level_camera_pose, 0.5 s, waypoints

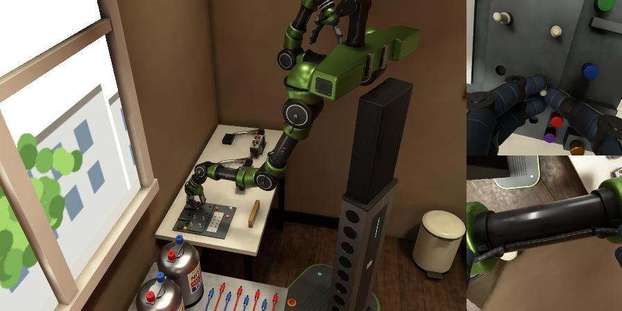R 372 635 1704, 0 100 0, -71 0 71, 126, tips 0 -75 146, 12 74 147, -12 74 147. L -248 1368 1503, 6 100 -6, -99 7 13, 0, tips 0 8 145, 12 -7 146, -12 -5 146. Base. Camera 2261, -3 58 82, 100 5 0
R593659676500600500429500571126t500500500i500500500m500500500 L438842626506600494401507513000t500500500i500500500m500500500 B500500500

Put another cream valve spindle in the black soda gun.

L442834629506600493402507517000t500495498i500506498m500502499
